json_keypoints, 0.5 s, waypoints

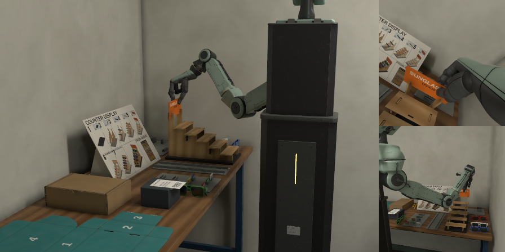R 412 638 271, -15 9 -99, 1 100 9, 0, tips 20 47 148, 30 65 150, 8 64 150, -13 51 67. Base. Camera -1828 -140 656, 93 30 -21, 30 -95 -1
{"arm": {"points": [429.4, 627.7, 388.9, 411.8, 628.3, 269.8, 412.0, 648.2, 271.5], "thumb": [19.6, 47.1, 148.0], "index": [30.4, 64.6, 149.7], "middle": [8.5, 64.2, 149.6], "ring": [-13.5, 51.3, 66.9]}, "base": [0.0, 0.0, 0.000]}

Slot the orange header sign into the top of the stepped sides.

{"arm": {"points": [429.2, 626.3, 378.9, 411.4, 627.8, 259.8, 411.5, 647.7, 261.7], "thumb": [21.1, 69.2, 139.0], "index": [27.9, 52.7, 144.8], "middle": [7.4, 52.7, 143.4], "ring": [-13.4, 50.9, 67.6]}, "base": [-0.1, 0.0, 0.000]}
